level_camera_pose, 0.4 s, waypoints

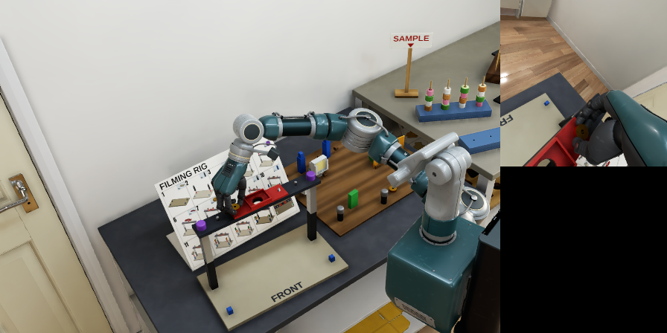R -153 1034 1077, 1 100 2, -67 2 -75, 18, tips 15 30 123, 24 62 125, 6 64 125, -10 40 64, -21 39 58. Base. Camera 2085, -7 64 77, 99 11 0
R462759519501600502433502425018t500500500i500500500m500500500r500500500l500500500 B500500500

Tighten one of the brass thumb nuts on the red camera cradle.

R461758519500600500400500499002t501514496i499494498m500490497r500500496l501500497
